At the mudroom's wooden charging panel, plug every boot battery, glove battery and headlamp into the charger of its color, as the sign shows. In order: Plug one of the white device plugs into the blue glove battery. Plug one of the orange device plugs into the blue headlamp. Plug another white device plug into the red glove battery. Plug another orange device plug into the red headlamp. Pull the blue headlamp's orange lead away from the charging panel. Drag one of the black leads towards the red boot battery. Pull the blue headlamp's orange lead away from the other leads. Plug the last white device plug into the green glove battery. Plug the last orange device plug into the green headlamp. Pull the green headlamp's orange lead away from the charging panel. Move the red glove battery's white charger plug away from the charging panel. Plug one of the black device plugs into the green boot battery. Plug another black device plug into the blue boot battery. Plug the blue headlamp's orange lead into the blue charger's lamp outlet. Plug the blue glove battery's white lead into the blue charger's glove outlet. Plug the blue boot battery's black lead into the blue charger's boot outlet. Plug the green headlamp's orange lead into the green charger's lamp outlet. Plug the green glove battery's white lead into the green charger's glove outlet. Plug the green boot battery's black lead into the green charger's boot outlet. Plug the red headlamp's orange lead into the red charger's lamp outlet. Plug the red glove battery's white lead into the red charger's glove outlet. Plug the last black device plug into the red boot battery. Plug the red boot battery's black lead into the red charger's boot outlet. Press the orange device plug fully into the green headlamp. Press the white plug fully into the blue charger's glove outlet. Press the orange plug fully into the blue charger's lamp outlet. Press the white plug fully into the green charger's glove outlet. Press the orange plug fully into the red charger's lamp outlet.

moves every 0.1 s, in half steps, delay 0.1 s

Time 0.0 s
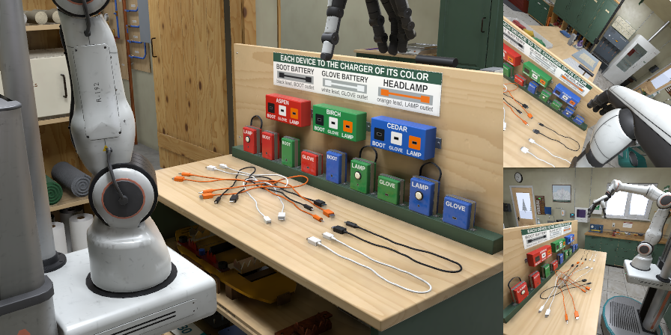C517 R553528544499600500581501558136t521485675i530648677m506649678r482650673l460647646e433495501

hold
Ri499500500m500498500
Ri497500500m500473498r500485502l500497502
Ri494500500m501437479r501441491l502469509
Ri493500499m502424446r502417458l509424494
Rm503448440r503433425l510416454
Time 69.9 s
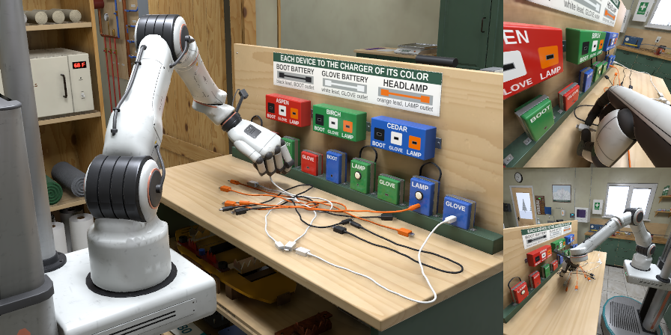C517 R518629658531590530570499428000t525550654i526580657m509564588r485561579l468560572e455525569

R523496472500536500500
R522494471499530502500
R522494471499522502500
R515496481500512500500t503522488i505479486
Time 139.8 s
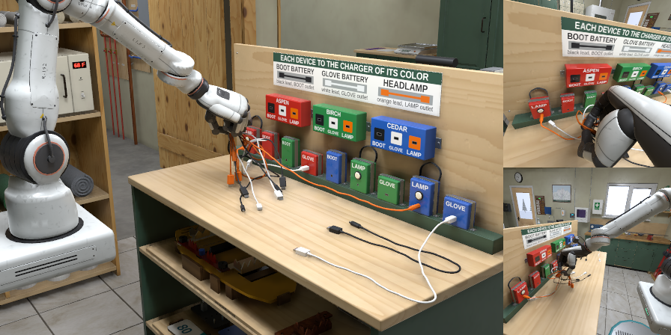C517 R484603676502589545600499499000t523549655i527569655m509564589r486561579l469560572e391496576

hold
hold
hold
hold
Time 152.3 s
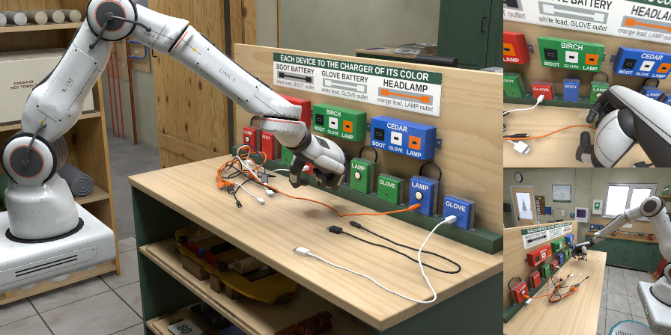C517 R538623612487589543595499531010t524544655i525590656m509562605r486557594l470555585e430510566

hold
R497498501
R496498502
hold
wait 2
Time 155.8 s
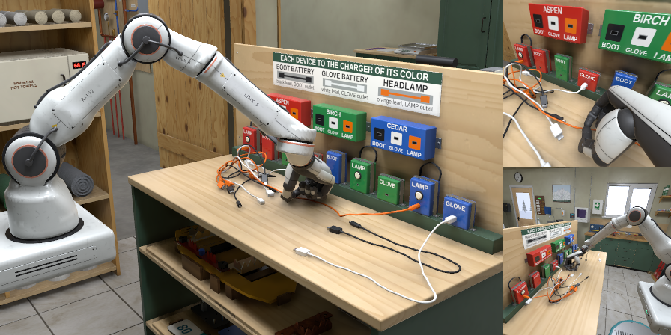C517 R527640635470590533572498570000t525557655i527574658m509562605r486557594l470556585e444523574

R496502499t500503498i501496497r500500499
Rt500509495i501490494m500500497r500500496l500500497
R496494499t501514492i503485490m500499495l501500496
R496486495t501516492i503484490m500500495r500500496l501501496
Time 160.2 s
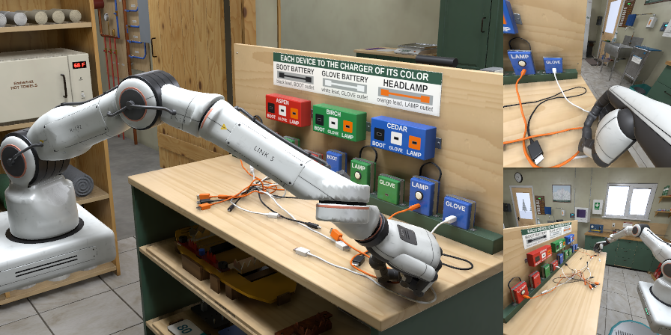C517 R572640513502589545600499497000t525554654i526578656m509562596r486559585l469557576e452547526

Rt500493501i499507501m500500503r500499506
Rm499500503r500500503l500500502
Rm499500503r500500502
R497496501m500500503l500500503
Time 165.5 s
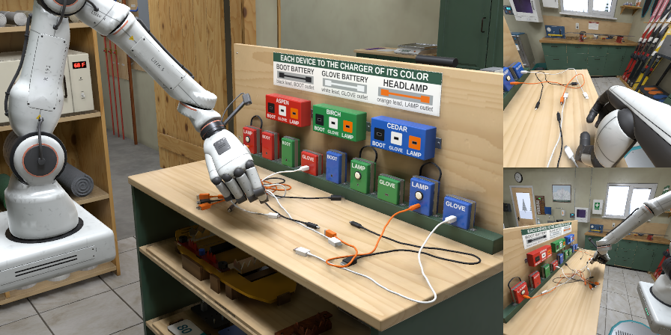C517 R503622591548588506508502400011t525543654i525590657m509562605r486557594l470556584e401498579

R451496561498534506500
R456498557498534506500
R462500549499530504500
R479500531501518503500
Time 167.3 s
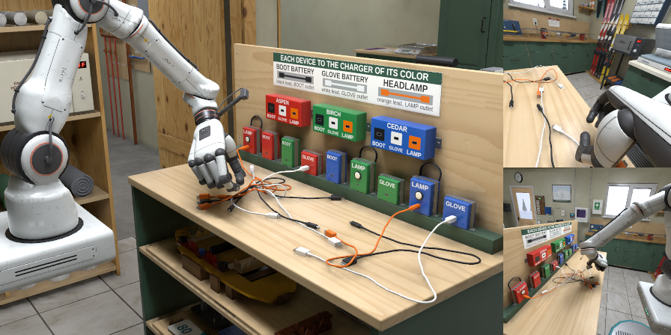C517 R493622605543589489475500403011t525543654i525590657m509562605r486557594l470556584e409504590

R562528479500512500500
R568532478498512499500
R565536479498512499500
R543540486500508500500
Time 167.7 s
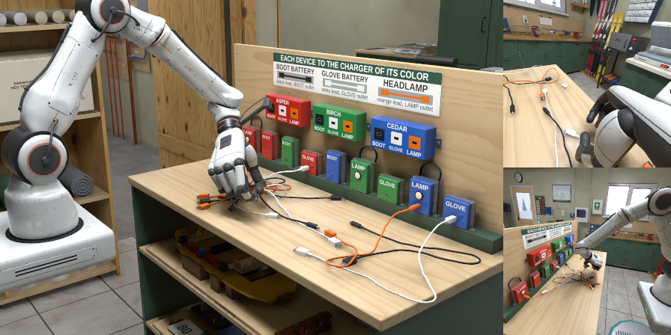C517 R506629600541590484467499406011t525543654i525590657m509562605r486557594l470556584e422512595

R522540493500506500500
R505536496
R499528497
R498520499
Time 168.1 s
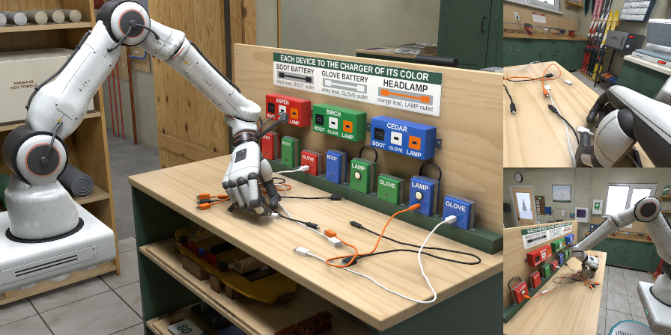C517 R511638599540590482463498407011t525543654i525590657m509562605r486557594l470556584e428517597

R497514501
R498508499
R498504499
Rt499500501
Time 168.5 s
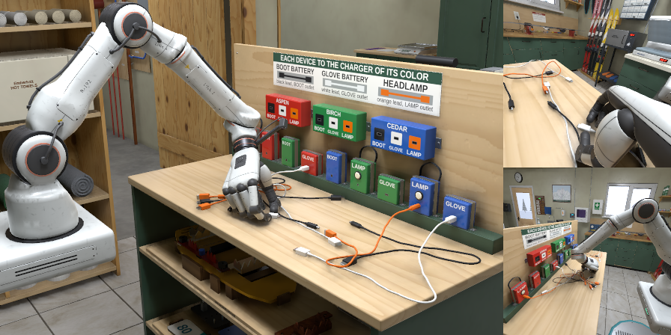C517 R511640599541590482463498407011t525544654i525590656m509562605r486557594l470556584e428517598

Rt499506501i500496501
Rt499505501
Ri500495500
Rt499502500i500495500
Rt499502500i501495500
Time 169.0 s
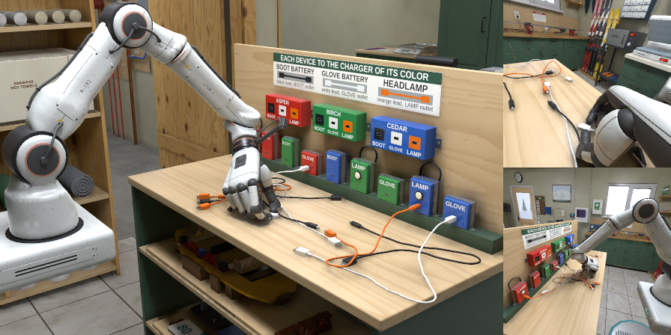C517 R511640599541590482463499407004t525548654i525585656m509562605r486557594l470556584e428517598

Rt499502500i501495500
Rt499503500i500499500
Rt499501499i500498499m500500499
Rt500504498i501495497m500500496r500500496l500500497
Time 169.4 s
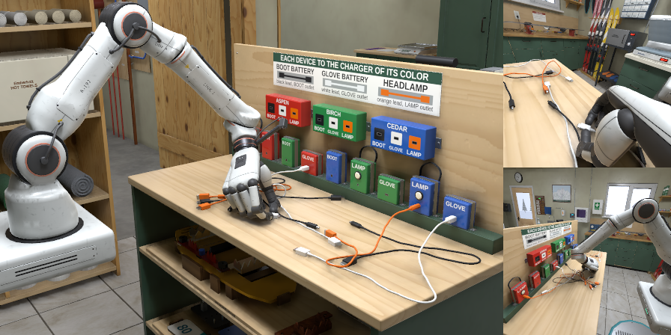C517 R511640599541590483463499407001t525549654i526582657m509562605r486557594l470556584e428517598

Rt500507498i501492497m500499495l501500496
Rm500500495r500500496
Rm500500495r500500496l501501496
Rm500500496r500500496
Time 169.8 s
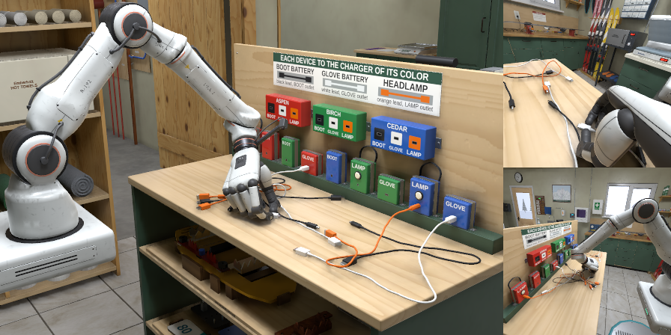C517 R511640599541590483463499407000t526550654i526580656m509562599r486557589l470556581e428517598

Ri501493497m500500496r500501496l500501497
Rm500500496r500501496l500501497
R491502499t500513495i502488494m500500496r500501496l500501497
R482498502t502521490i504481489m500501497r499501497
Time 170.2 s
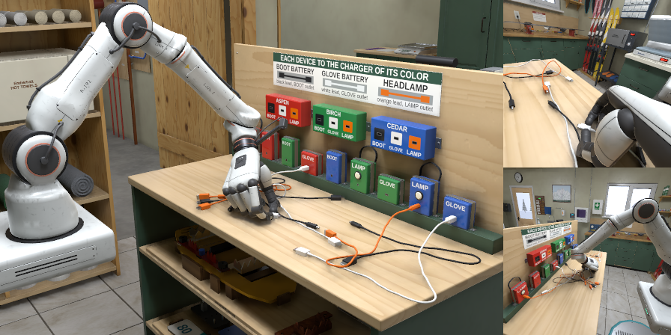C517 R511640599541590483463499407000t526550654i526580656m509562594r486558584l470557576e428517598

R474486506500496500500t502524488i505478487m500501497r499502498l500501498
R474470506500492500500i505478486m500502498r499502498l500501498
R496456502504484501500t502522489i504479487m500501498r500502498l500501498
R529452493509474501500t502524488i505477486r500502498
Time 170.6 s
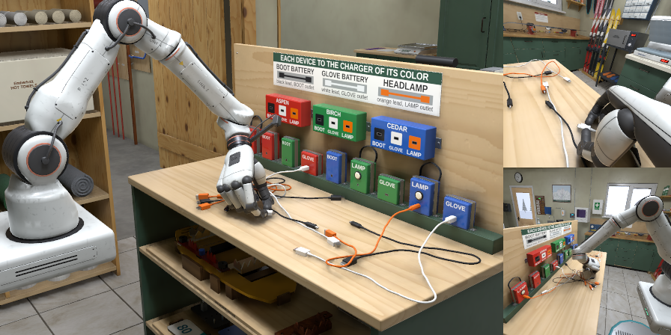C517 R506636601542590485467499406000t525551654i526580657m509563590r486560581l469559573e422512595

R563460485509468501500
R590472481509466501500t502521489i503479487
R599484478507464500500t503523487i505477485
R606486475506462499500
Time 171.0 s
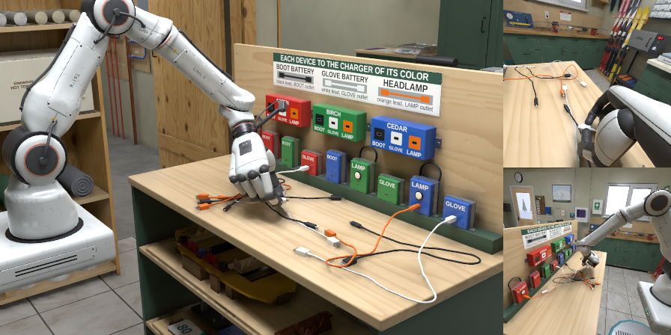C517 R522629599542591501491506401000t525551654i527580657m509564589r486561580l469559572e422509588

R603488473501464498500
R603490473498464496500
R601492472496462495500
R602492470496462495500
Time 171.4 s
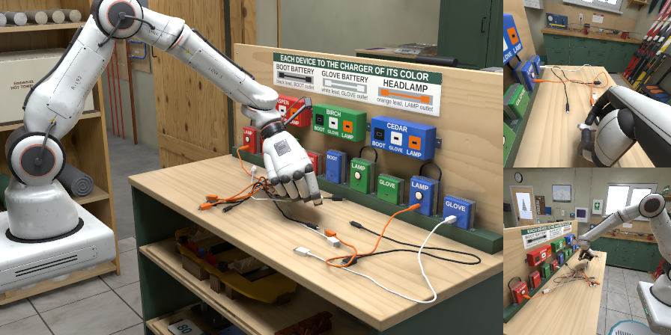C517 R544627594539591513518506402000t525551654i526580657m509564589r486561580l469559572e429512583

R596492473494464494500
R588494477494466491500
R573500489496472492500
R554506503496480495500
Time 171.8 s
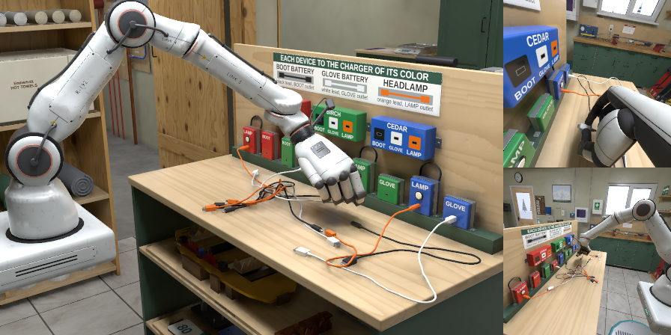C517 R564627589537591520544502410000t525551654i526580657m509564589r486561580l469559572e437517580

R535508509496488495500
R514502507
hold
Rt502520490i504480488m500501499r500501499l500501499
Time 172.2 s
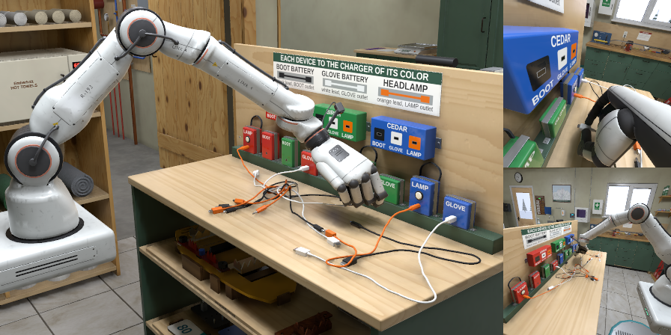C517 R571628590537590521550499414000t525551654i526580657m509564589r486561580l469559572e439520580

Rt502515493i504484491m500501497r499501497l500501498
Rt501511495i502488493
Rt501510495m500500499r500500499
R497500501m500500501r500500501l501500501
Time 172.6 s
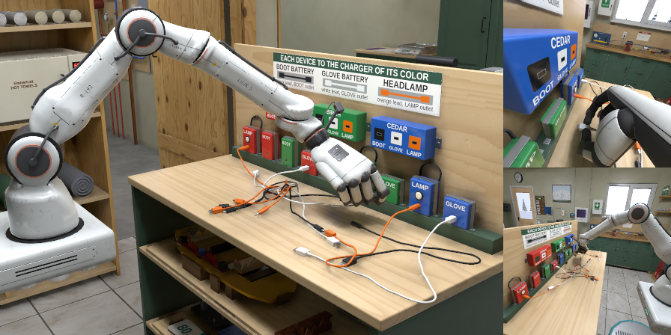C517 R571628590538590521550499414000t524551654i528580657m509565587r485562577l468560570e439520580

hold
R497498501
hold
hold
R514498512501502498500
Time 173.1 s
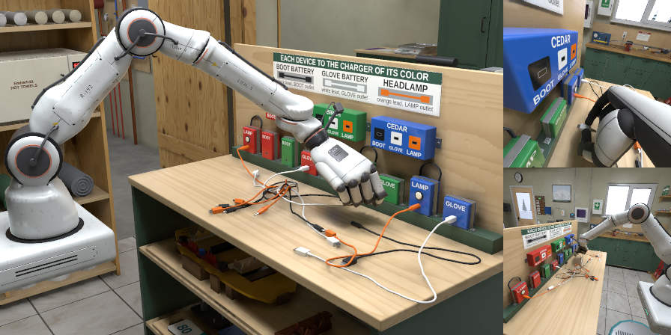C517 R571628591538590521550499413001t524550654i526580657m509565588r486562579l468560571e439520580

R527498521501504498500
R521498519
R507498507t502514494i503487493m500499501l501499501
Rt502516492i503485491
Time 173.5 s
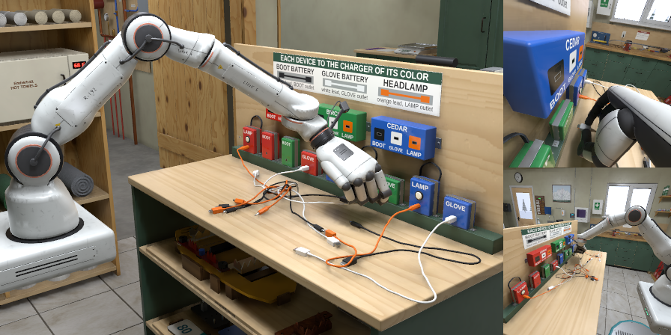C517 R575628594538590520548499413001t524550654i526580657m509564588r486562579l469560571e442523582

Rt502512495i502488494
Rt502511495i502489494
hold
R500496500t501511495
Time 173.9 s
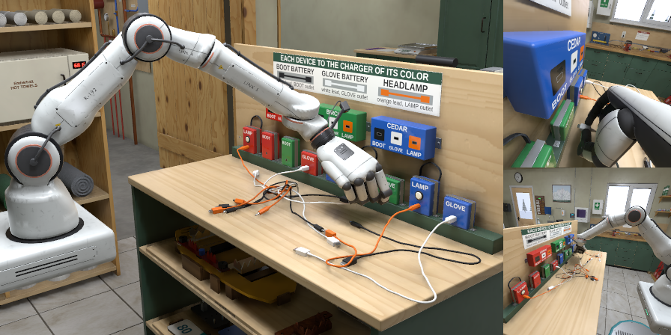C517 R575628594539590520549499413000t525550654i526580657m509564589r486562579l469559572e442523582

R507496504501502498500
R515496510
R515496513498502499500
R510496510
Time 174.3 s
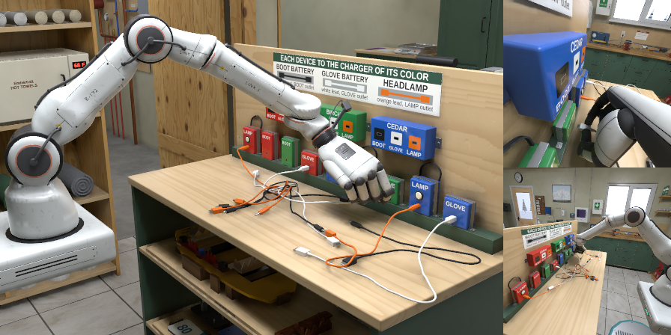C517 R577628595539590520548499412000t524550654i526580657m509564589r486562579l469559572e444525583

R507498504
R505498503
R505498503
R504498505503502499500t502512495i502488493
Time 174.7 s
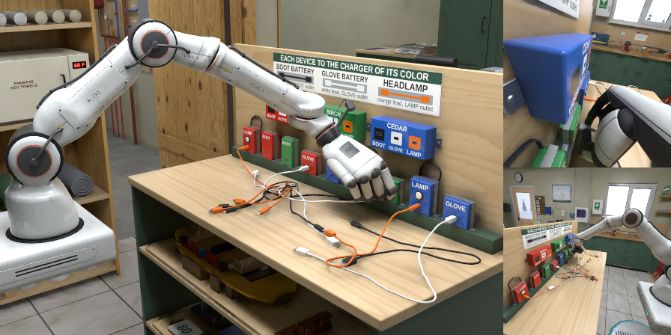C517 R579628596540590519547498412000t524551654i526580657m509564589r486562579l469559572e445526584

R504498505t502515494i502486492
R502498504t503517492i503483490
Rt504519491i504481489
Rt504521489i504479487
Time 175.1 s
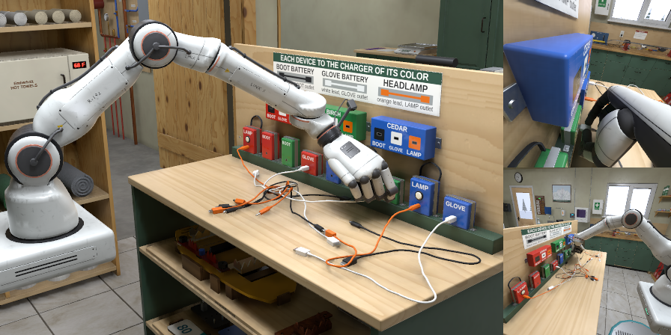C517 R579628597540589520546499411000t523551654i527580657m509564589r486562579l469559572e445527584

Rt506526486i505475483
R502500504502500501500t507530483i507471480
R504500505503500502500t507531482
R506500506503500502500i507470479
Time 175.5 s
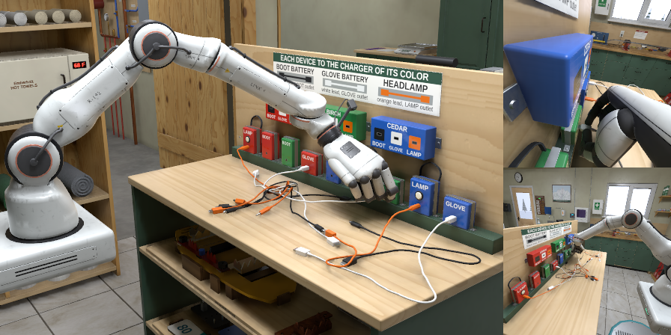C517 R580628597539589521546500411000t523551654i526580657m509564589r486562579l469559572e446527584

R507498507502502501500t507530483
R509498508
R509498508
R510498509
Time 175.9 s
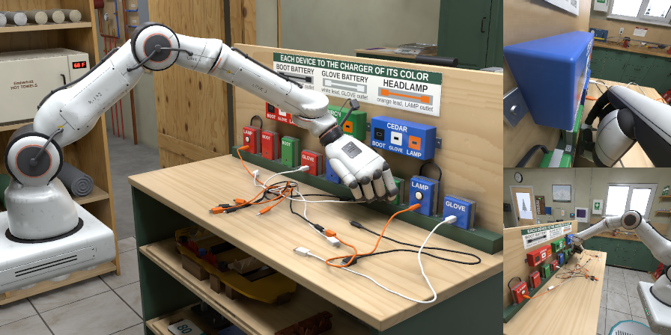C517 R580628597539590521545502411000t522552653i526580657m509564589r486562579l469559572e446528584

R512498511
hold
hold
R507498504
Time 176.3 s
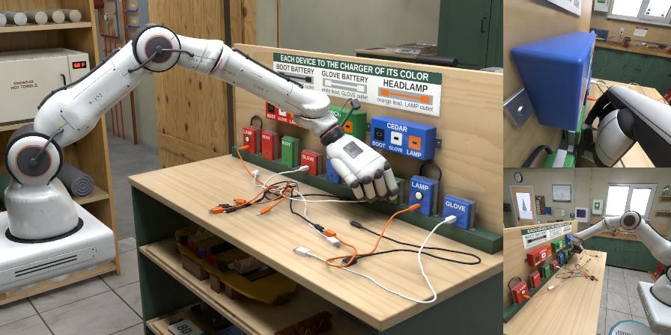C517 R581628598539590521545502411000t521552653i526580657m509564589r486562579l469559572e447529584

hold
hold
R503498502
R500496500t506524488i505475484
Rt502510496i502490495
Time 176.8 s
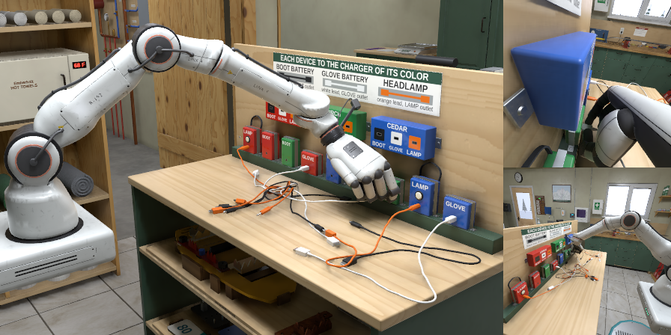C517 R581628598539590521545502411000t521552653i526580657m509564589r486562579l469559572e447529584

Rt500499500i499500500l500500501
R499498502t500499500i500501500l500500501
Rt501498500i500502500l501500500
Rt501498500i500502500l501500500
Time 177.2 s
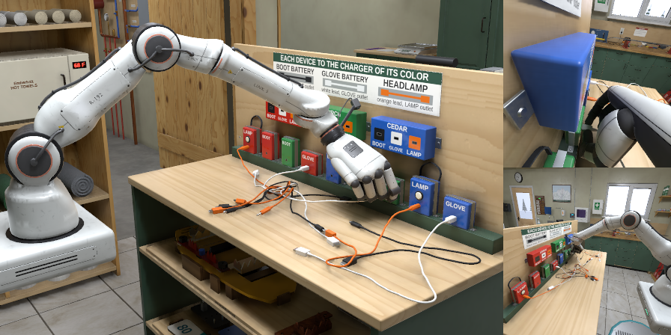C517 R581628598539590521545502411002t521550653i526582658m509564589r486562579l468559572e447529584

Rt500496500i499503500
R498498499
Rt500499500i499503499m500500502r500499501l500499501
Rt502501500i500502499m500499508r500497506l501497504
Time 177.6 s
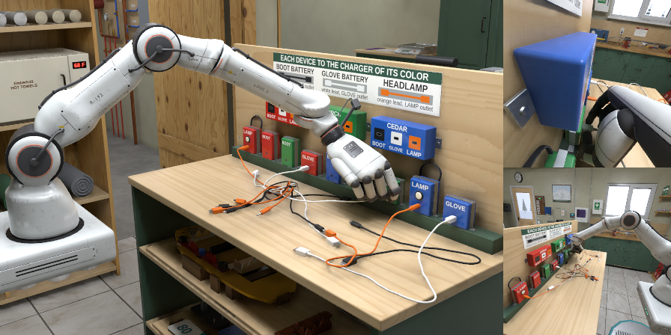C517 R581628598539590521545502411007t521546653i525586657m509564589r486561579l468559572e447529584

Rt503501501m500499508r500498505l502496505
Rt502500501m500500509r500498509l501498507
Rm499500508r500499506
Rm499499507r500500505l501500503
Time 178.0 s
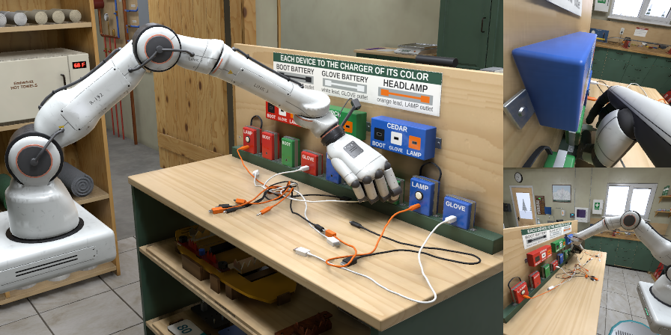C517 R581628598539590521545502411006t524547654i525587657m509562601r486558589l469556580e447529584

Rt501500500r500500503l501500502
Rm500500502r500500503l501500502
R492494497l500500503
R486490493r500499502
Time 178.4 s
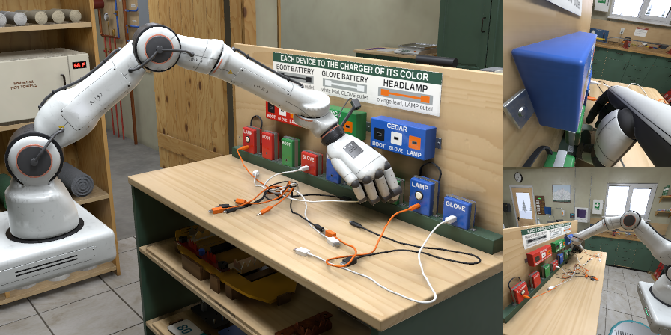C517 R581628598539590521545502411006t524547654i525588657m509561605r486558592l470555583e446528584

R479482488
R472474484t500499501
R466468479500498500500
R464468475500494500500t500499500
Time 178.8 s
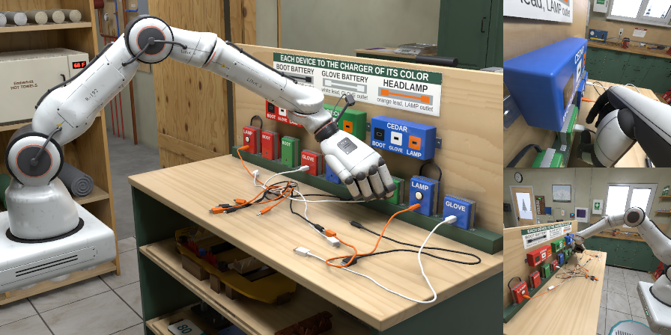C517 R575623595539589522546502411007t524546655i525588657m509562605r486557594l469555584e441522582

R467474480499482497500
R473482489501472496500
R475488498502468494500
R476492500503468492500
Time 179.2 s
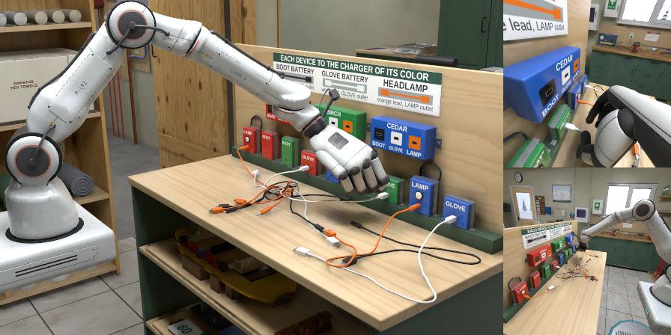C517 R569619593538588529561500421007t524546655i525588657m509562605r486557594l469555584e434514577

R473494504504468493500
R474494506506468494500
R474496509506468494500
R474498509506468494500
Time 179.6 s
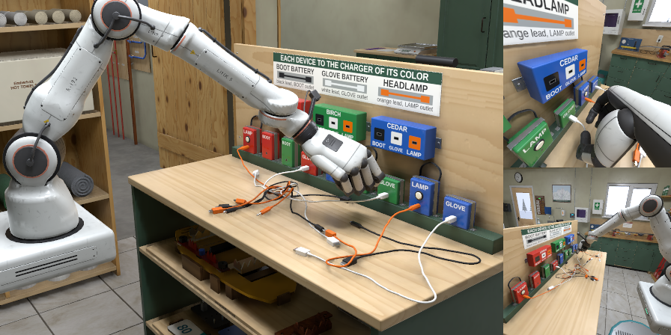C517 R564618595533585540578499438007t524546655i525588657m509562605r486557594l469555584e428509572

R474498509509468494500
R476496508511468495500
R473498508511466495500
R472500510511464495500
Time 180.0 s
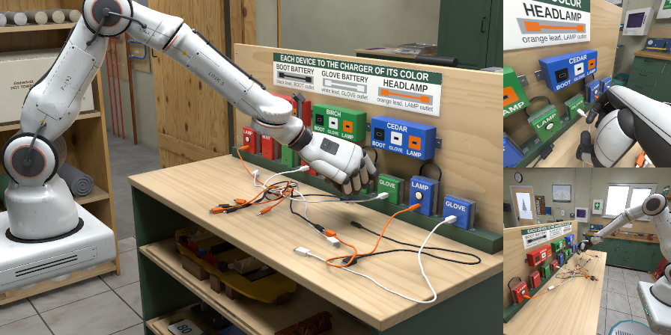C517 R558618598525581552591499459007t524546655i525588657m509562605r486557594l469555584e427508567

R473500511512464496500
R474500509512466496500
R474500509512466496500
R476498510511464495500
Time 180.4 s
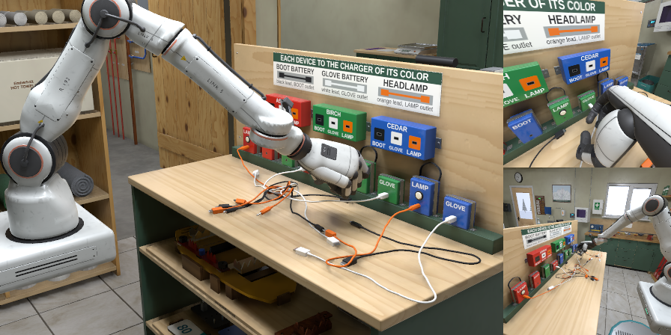C517 R552618601512576564599498483007t524546655i525587657m509562605r486557594l469555584e429509563

R478498511511464495500
R479498510511466495500
R479500510509464497500
R479500510509464497500
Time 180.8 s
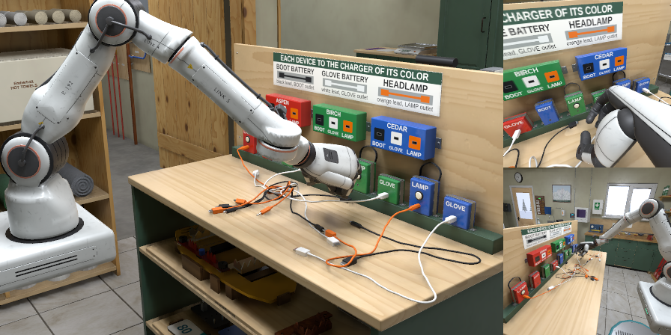C517 R546618604497572570599495510007t524546655i525587657m509562605r486557594l469555584e434513559

R482500509508464496500
R482498509509464494500
R482498509507464493500
R482498509506466494500
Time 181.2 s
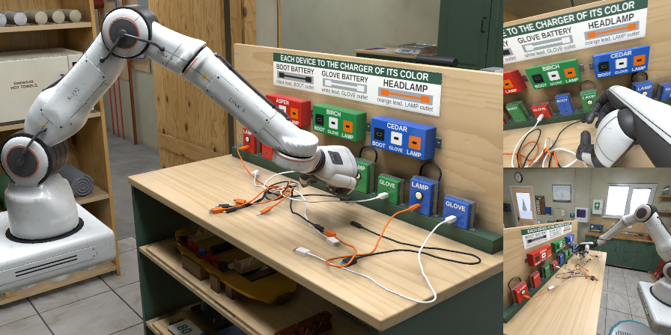C517 R541618606480569570593490536007t524546655i525587657m509562605r486557594l469555584e441520556

R483498510504466493500
R483498510503464492500
R483498510502464494500
R483498510502466494500
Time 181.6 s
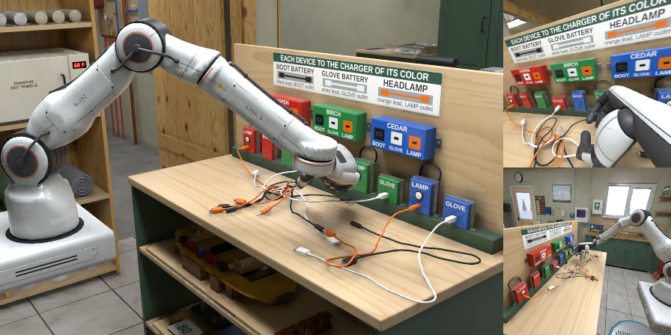C517 R537618608466569564580485559007t524546655i525588657m509562605r486557594l469555584e448527555

R482500509501466491500
R482500509500464490500
R483498510498464492500
R485500512497466491500
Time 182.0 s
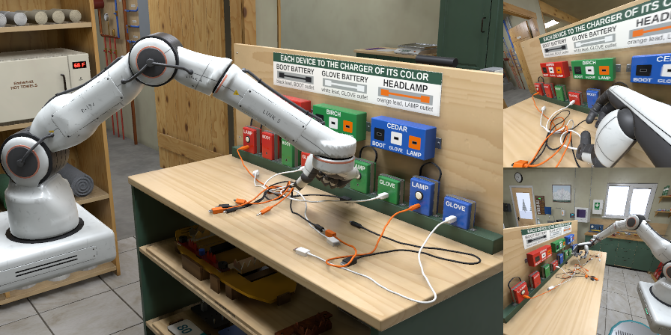C517 R533618610455572553560481578007t524546655i525587657m509562605r486557594l469555584e453534557

R483500510497466491500
R483500510495466489500
R483500510494466491500
R483500510494466491500
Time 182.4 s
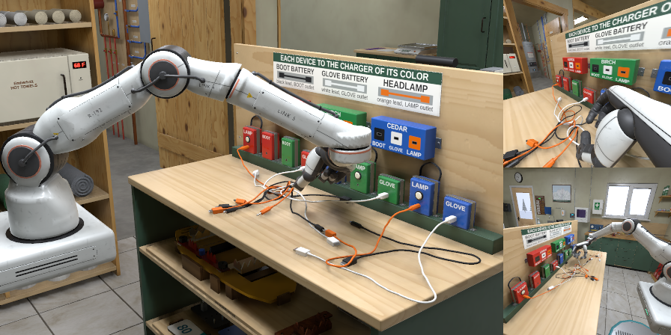C517 R530619611449578537537480591007t524546655i525587657m509562605r486557594l469555584e458540560

R484502509494466491500
R483502510492466490500
R484502509492466490500
R483502510492466490500
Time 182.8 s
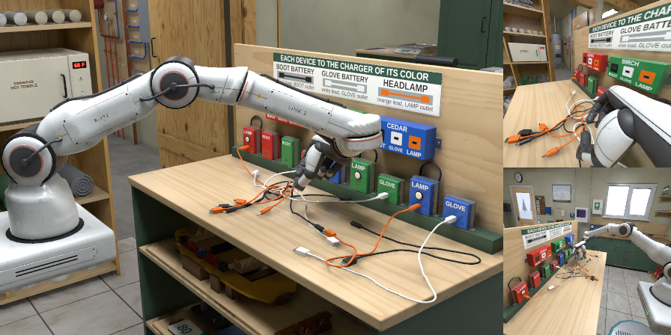C517 R527620612448583519511484598007t524546655i525588657m509562605r486557594l469555584e461547565

R484504509490468490500
R483504510490468490500
R484502509488466492500
R484504509488466492500
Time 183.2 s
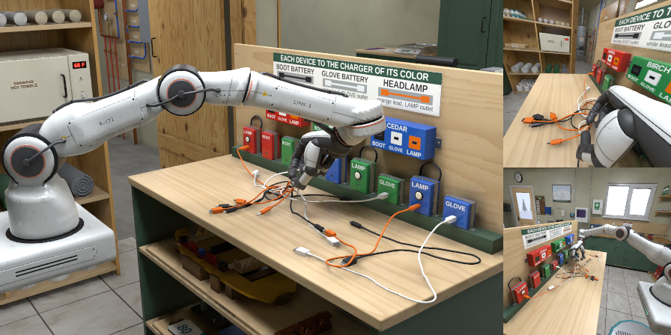C517 R524621613452588500485492599007t524546655i525588657m509562605r486557594l469555584e463552571

R482504509488466492500
R482504509488468492500
R488502507493480496500
hold
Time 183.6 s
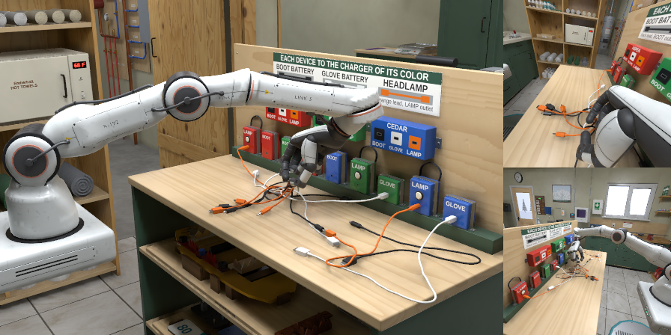C517 R522622614459590484464500593007t524546655i525588657m509562605r486557594l469555584e463556578

hold
R497498498
hold
hold
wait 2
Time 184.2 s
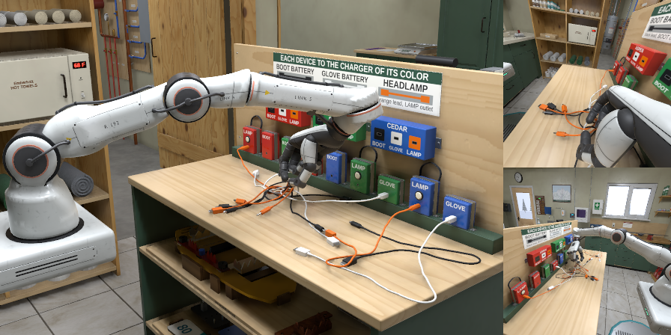C517 R522623613458590484464500593007t524546655i525587657m509562605r486557594l469555584e463556578

hold
R496498499
hold
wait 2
R485506494500494500500
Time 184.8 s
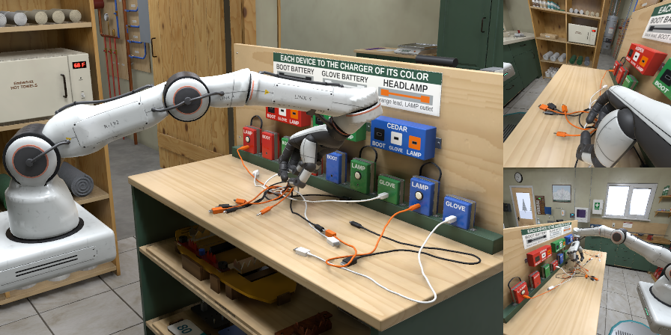C517 R521623613458590484464500593007t524546655i525587657m509562605r486557594l469555584e463555578

R470514487500490500500
R458518484500486500500
R453522480502484501500
R453528480502482501500
